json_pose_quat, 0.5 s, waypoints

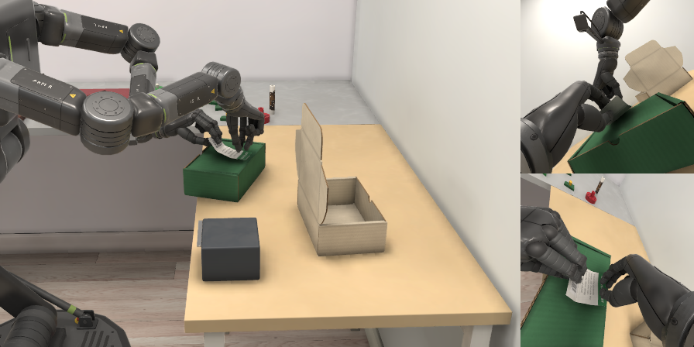R 587 17 904, 0 0 -100, 55 83 0, 5, tips 15 37 124, 24 57 125, 6 57 126, -10 40 66, -21 39 60. L 520 44 904, 80 -27 -53, -50 17 -85, 0, tips 17 -46 121, 23 -56 125, 8 -54 124, -10 -43 56, -22 -42 51. Base. Camera 580 -1414 1455, 4 92 -40, 100 -4 1
{"right": {"position": [0.587, 0.017, 0.904], "rotation": [0.002, 0.289, 0.957, 0.001], "gripper": 0.005, "thumb": [0.015, 0.037, 0.124], "index": [0.024, 0.057, 0.125], "middle": [0.006, 0.057, 0.126], "ring": [-0.010, 0.040, 0.066], "little": [-0.021, 0.039, 0.060]}, "left": {"position": [0.520, 0.044, 0.904], "rotation": [0.282, -0.509, 0.711, -0.395], "gripper": 0.000, "thumb": [0.017, -0.046, 0.121], "index": [0.023, -0.056, 0.125], "middle": [0.008, -0.054, 0.124], "ring": [-0.010, -0.043, 0.056], "little": [-0.022, -0.042, 0.051]}, "base": [0.000, 0.000, 0.000]}

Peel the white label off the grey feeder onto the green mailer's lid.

{"right": {"position": [0.582, 0.019, 0.901], "rotation": [0.001, 0.289, 0.957, 0.001], "gripper": 0.006, "thumb": [0.015, 0.036, 0.124], "index": [0.024, 0.058, 0.126], "middle": [0.006, 0.057, 0.125], "ring": [-0.010, 0.040, 0.067], "little": [-0.021, 0.039, 0.059]}, "left": {"position": [0.518, 0.045, 0.900], "thumb": [0.018, -0.064, 0.112], "index": [0.021, -0.044, 0.119], "middle": [0.005, -0.043, 0.118], "little": [-0.021, -0.041, 0.052]}}
